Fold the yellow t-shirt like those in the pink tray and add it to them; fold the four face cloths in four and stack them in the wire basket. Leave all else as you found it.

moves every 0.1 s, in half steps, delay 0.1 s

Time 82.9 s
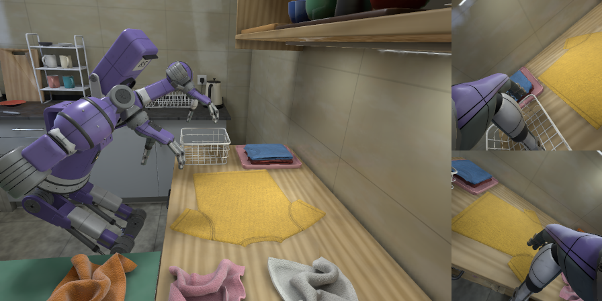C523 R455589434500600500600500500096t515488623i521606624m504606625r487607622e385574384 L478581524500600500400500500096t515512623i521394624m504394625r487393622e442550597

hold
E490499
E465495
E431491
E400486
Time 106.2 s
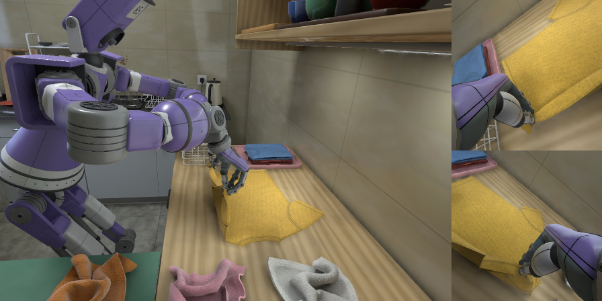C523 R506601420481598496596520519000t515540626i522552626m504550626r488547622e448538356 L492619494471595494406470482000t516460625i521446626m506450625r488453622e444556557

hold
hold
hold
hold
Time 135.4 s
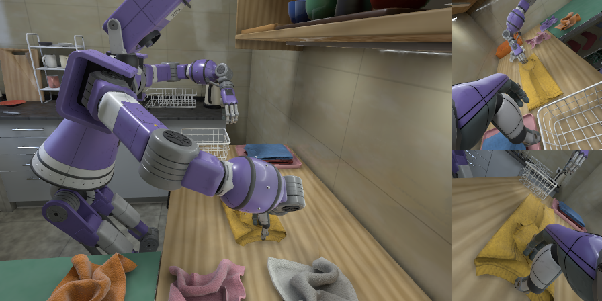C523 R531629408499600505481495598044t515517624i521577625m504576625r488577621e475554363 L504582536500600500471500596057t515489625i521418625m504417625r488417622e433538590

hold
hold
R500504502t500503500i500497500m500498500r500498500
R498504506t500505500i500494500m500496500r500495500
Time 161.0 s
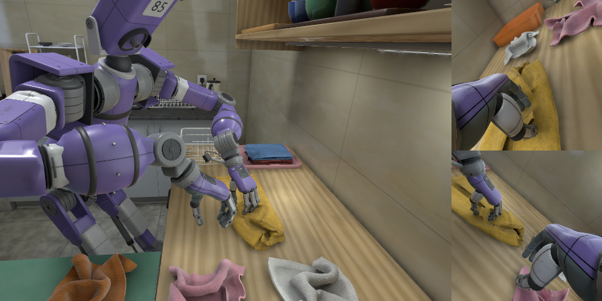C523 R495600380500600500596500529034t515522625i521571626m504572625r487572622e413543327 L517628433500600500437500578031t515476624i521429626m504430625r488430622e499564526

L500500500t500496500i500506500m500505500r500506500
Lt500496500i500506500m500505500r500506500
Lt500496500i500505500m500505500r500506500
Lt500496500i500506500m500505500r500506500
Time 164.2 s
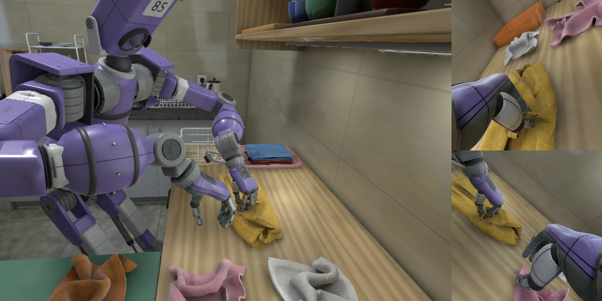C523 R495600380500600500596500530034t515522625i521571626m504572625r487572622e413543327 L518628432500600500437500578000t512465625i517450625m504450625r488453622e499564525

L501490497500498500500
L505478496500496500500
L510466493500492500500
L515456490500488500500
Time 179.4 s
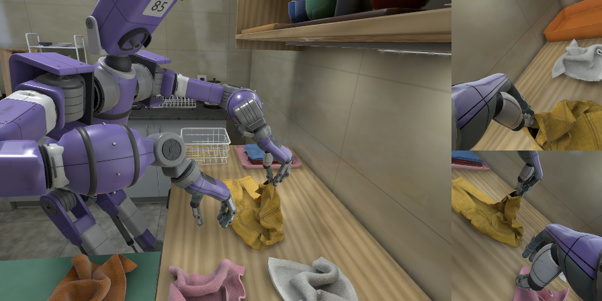C523 R495600380500600500596500530034t515522625i521571626m504572625r487572622e413543327 L545596423500600500406500533000t515462625i520450626m503453626r487453622e509551506

L565508497499480494500
L564520498498480492500
L562528499497482490500
L557534499497484490500
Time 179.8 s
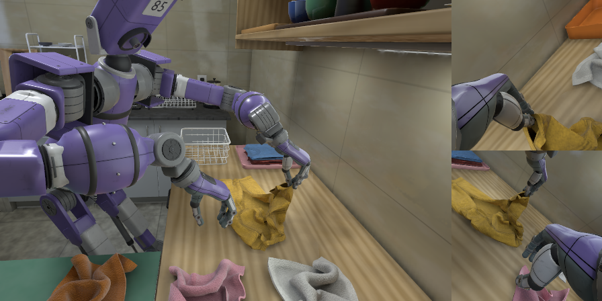C523 R495600380500600500596500529034t515522625i521571626m504572625r487572622e413543327 L557599422503600500402503521000t515462625i520450626m503453626r487453622e509552501

L555538500497484490500
L552544501498484492500
L549544500499486494500e497514466
L543546501501488497500e496512464
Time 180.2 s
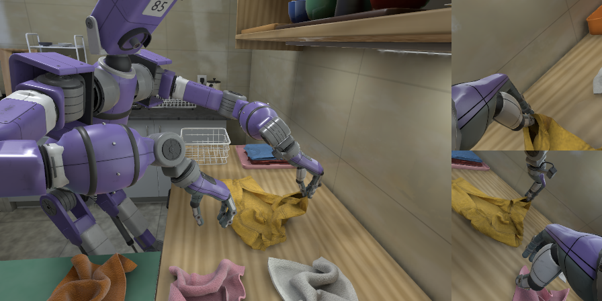C523 R495600380500600500596500529034t515522625i521571626m504572625r487572622e413543327 L569607422509600499401509509000t515462625i520450626m503453626r487453622e508556495

L533542499499490498500e495512467
L525540501499492498500
L519532502499494498500
L514526502500494500500
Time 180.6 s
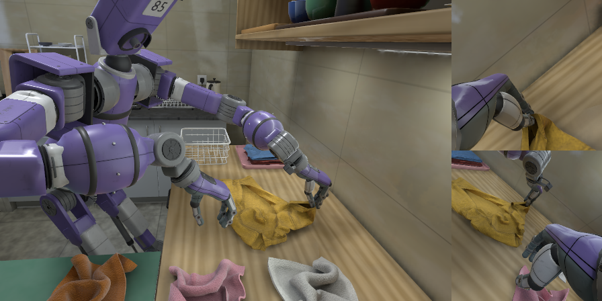C523 R495600380500600500596500529034t515522625i521571626m504572625r487572622e413543327 L576616422510599500401510502000t515462625i520450626m503453626r487453622e507558488

L512520501
L506512499
hold
hold
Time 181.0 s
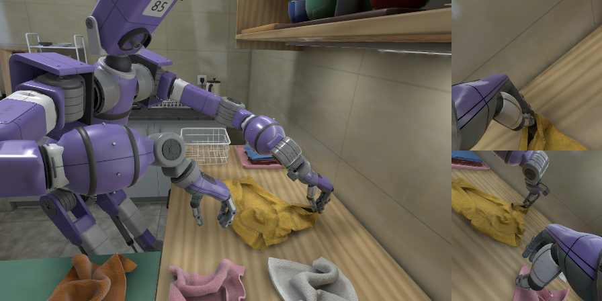C523 R495600380500600500596500529034t515522625i521571626m504572625r487572622e413543327 L578620422510600500400510500000t515462625i520450626m503453626r487453622e506560484

hold
R507502505t500502500i500498500r500496500
R513502514502498499500t501508499i500495499m500498500
R520504522501498497500t500503500i500497500r500498500
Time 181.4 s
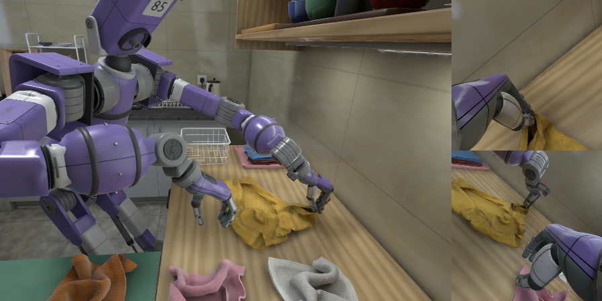C523 R497600381500600500595500530031t515525624i521569625m504571625r487569622e415543327 L578620422510600500400510500000t515462625i520450626m503453626r487453622e506560485

R524506526501498497500t500504499i500497499r500499500
R531508532501496497500t500510498i500494499m500497499
R536508536501496497500t500499500i500501500m500498500
R540510541502496495500i500502501
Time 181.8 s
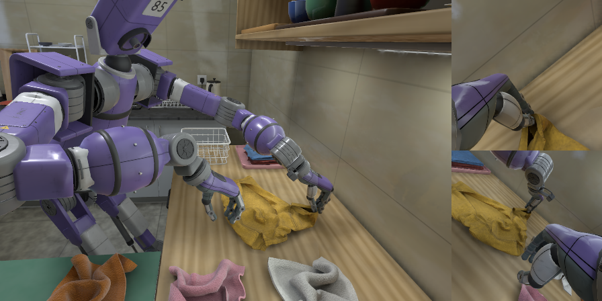C523 R502601387502600501595498532019t515532623i521564625m504569625r487568622e421545328 L578620422510600500400510500000t515462625i520450626m503453626r487453622e506560485

R544514543502496495500
R544516543502496495500
R544518543502496495500
R544518543502494495500e550516525
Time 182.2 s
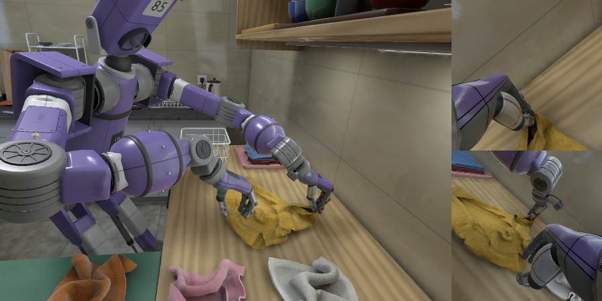C523 R512605397505600502594494535026t515526624i521568626m504568625r487568622e434550334 L578620422510600500400510500000t515462625i520450626m503453626r487453622e506560485

R544520543502494495500e549514527
R541520542502496495500
R543522541502496495500
R542522540
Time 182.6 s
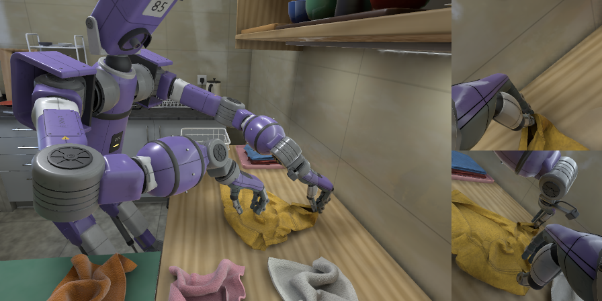C523 R520609405508600504592491538026t515526624i521568626m504568625r487568622e442553338 L578620422510600500400510500000t515462625i520450626m503453626r487453622e506560485

R544522543
R543522541501500497500
R542526540
R534532532501500497500
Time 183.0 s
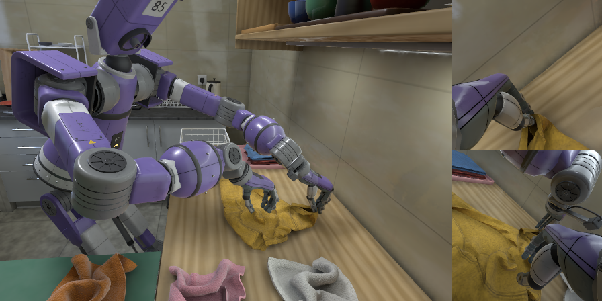C523 R531614415509599505592490539026t515526624i521568626m504568625r487568622e453559348 L578620423510600500400510500000t515462625i520450626m503453626r487453622e506560485

R523538524e520520528
R512540512e508518516
R504538505e501518511
R500532500499500498500
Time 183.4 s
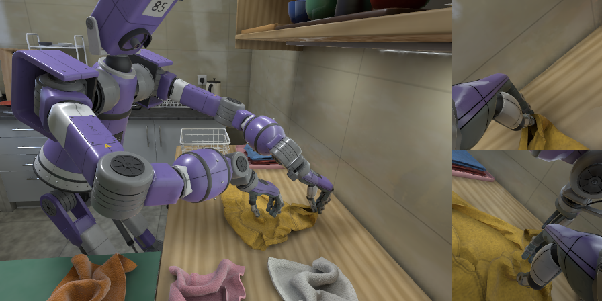C523 R534622418510599505591489539026t515526624i521568626m504568625r487568622e456562352 L578620422510600500400510500000t515462625i520450626m503453626r487453622e506561485

R499524498
hold
R500504500
hold
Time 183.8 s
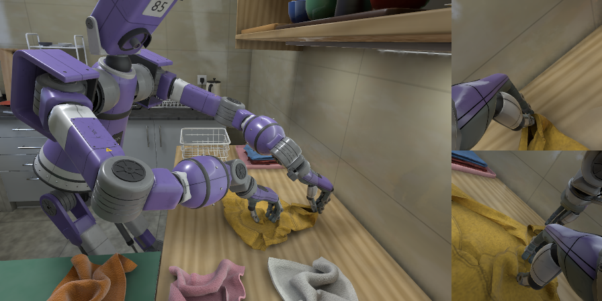C523 R534626418511599504591488539026t515526624i521568626m504568625r487568622e456565353 L578620422510600500400510500000t515462625i520450626m503453626r487453622e506560485

hold
Rt500502500i500496500m500497500r500497500
R503500501t500504500i500494500m500495500r500495500
R505500502t500504500i500494500m500495500r500495500
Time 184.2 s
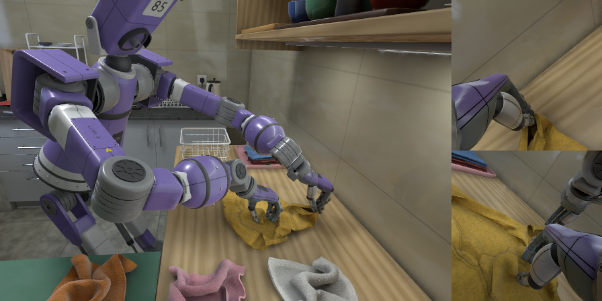C523 R534626418511599504591488539024t515527624i521565626m504566625r487566622e456565353 L578620422510600500400510500000t515462625i520450626m503453626r487453622e506560485

R505500502t500504500i500494500m500495500r500494500
R503500501t500504500i500494500m500495500r500494500
R504500503i500494500m500495500r500494500
R504500503t500504500i500493499m500495500r500494500
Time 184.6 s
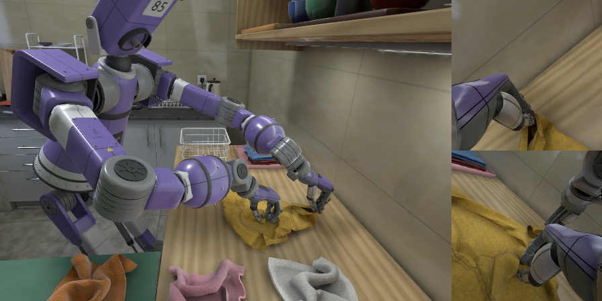C523 R535626419511599504591488539010t515533624i521557626m504559625r487558622e457565354 L578620422510600500400510500000t515462625i520450626m503453626r487453622e506560485

R504500503t500504500i500493499m500495500r500494500
R504500500t500504500i500494499m500495500r500494500
R504500500t500504500i500495500m500495500r500494500
R503500501t500504500i500496499m500494500r500494500
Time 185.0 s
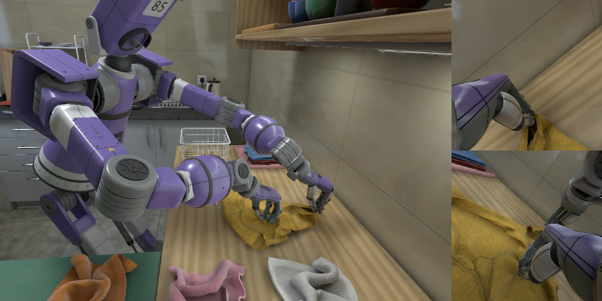C523 R536626419511599504591488539000t515536624i521550625m504554626r487551622e457565355 L578620422510600500400510500000t515462625i520450626m503453626r487453622e506560485

Rt500505500m500494499
Rt500505500
Rt500506500
Rt500507499m500499500
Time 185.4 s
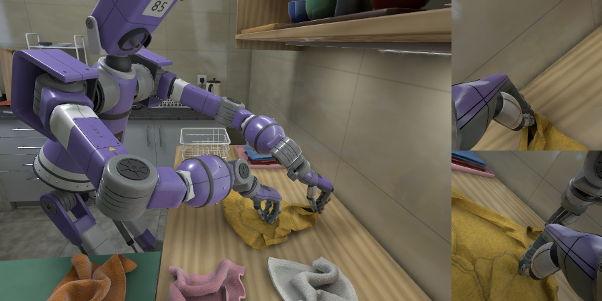C523 R536626419511599504591488539000t515539625i522549625m504548625r487547622e457565355 L578620422510600500400510500000t515462625i520450626m503453626r487453622e506560485

Rt500508499
Rt501509497i499496499m500498499
Rt502517494i498491497m501495498
Rt502522490i498487495m501493497
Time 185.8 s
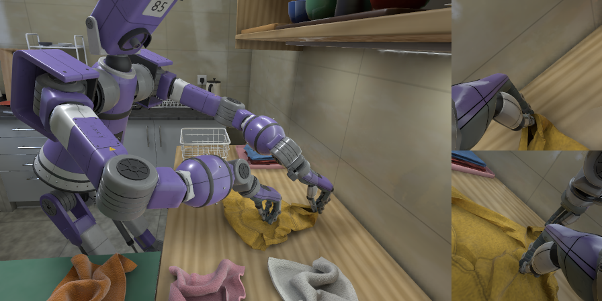C523 R536626419511599504591488539000t515543625i522551626m504547625r487546622e457565355 L578620422510600500400510500000t515462625i520450626m503453626r487453622e506560485

R497496499
R495488498i498486494
R495480498t503520492
R494476496
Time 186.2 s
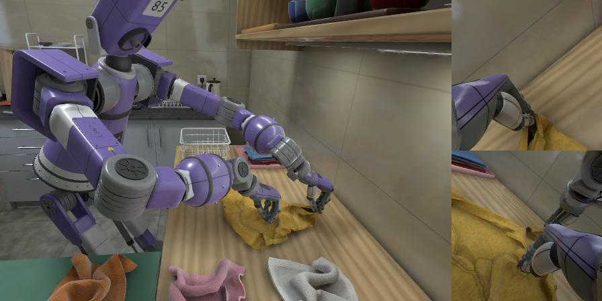C523 R536624419511599504591488539000t514545624i522551626m504546625r487546622e457564354 L578620422510600500400510500000t515462625i520450626m503453626r487453622e506560485

R494472496499500503500
R491470495
R492474497
R494480496
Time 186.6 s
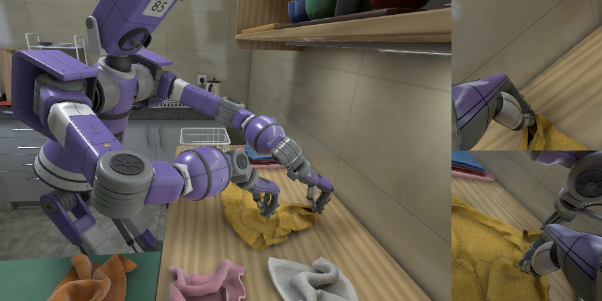C523 R534618418510599504592490539000t514546624i522551626m504546625r487546622e456561352 L578620422510600500400510500000t515462625i520450626m503453626r487453622e506560485

R496488497t501498500i499499499m500504500r500504500
hold
hold
Rt501506498i499494498m500500499
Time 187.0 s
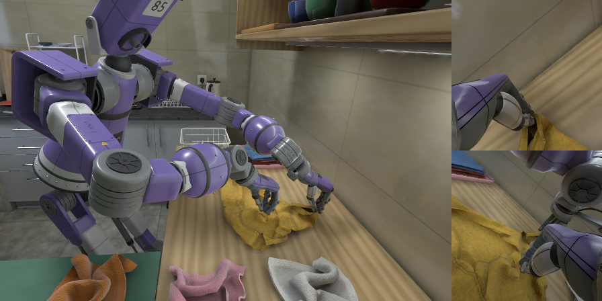C523 R533616418510599504592490539000t515543624i521553626m504549625r487550622e456560351 L578620422510600500400510500000t515462625i520450626m503453626r487453622e506560485

Rt500504499i500495499m500501500
Rt500503499i500496499
Rt500502499i500497499
Rt500501499
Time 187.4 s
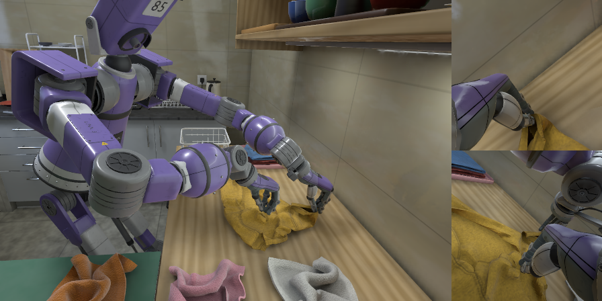C523 R533616418510599504592490539000t515544624i522552626m504550625r487550622e456560351 L578620422510600500400510500000t515462625i520450626m503453626r487453622e506560485

Rt500502499
hold
Rt500503499i500497499m500499500
hold
